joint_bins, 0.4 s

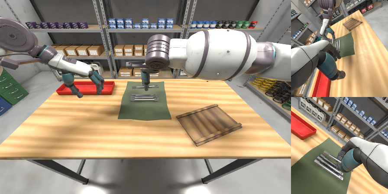R joints 130 37 -90 118 56 -80 77, 725 -1 93, 3 1 -100, 99 13 3, 9, tips 21 44 153, 30 74 154, 6 73 154. L joints 112 72 -63 120 107 -69 -24, 615 254 139, 0 0 -100, -35 94 -1, 56, tips 21 -20 153, 30 -96 155, 6 -96 155. Torso joints 275. Base. Head 0 42. Camera 263 1 430, 74 0 -67, 0 -100 0

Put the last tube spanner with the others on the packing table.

119 119 120 124 114 120 153 0 128 128 128 128 128 128 128 128 128 128 128 128 128 129 128 128 120 128 128 128 128 128 128 128 128 128 127 128 128 128 128 128
